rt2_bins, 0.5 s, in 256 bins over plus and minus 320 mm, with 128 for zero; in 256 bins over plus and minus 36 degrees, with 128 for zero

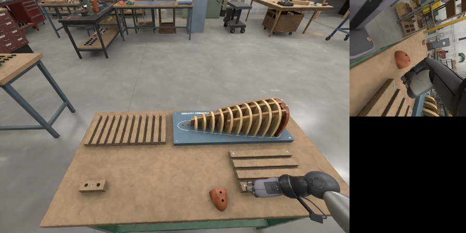R 287 -298 81, 31 2 -95, -5 100 1, 0, tips 18 37 68, 15 38 104, 5 37 63, -8 34 55. Base. Camera 130 -4 653, 69 -2 -72, -3 -100 0

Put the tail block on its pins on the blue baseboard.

0 128 128 128 128 128 128 255 128 128 128 128 128 128 128 128 128 128 128 128 128 165 128
